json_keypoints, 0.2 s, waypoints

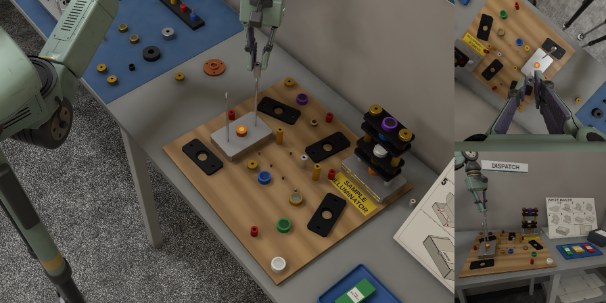R 663 -180 1043, -21 -16 -96, -58 82 -1, 15. Base. Camera 35 -824 1909, 38 46 -80, 76 -65 -1
{"arm": {"points": [688.2, -160.4, 1158.3, 673.2, -193.7, 1042.7, 653.2, -165.4, 1042.4]}, "base": [0.0, 0.0, 0.000]}

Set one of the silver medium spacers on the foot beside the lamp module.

{"arm": {"points": [688.2, -160.7, 1141.4, 669.0, -187.9, 1025.6, 657.4, -171.6, 1025.5]}, "base": [-0.1, 0.1, 0.000]}
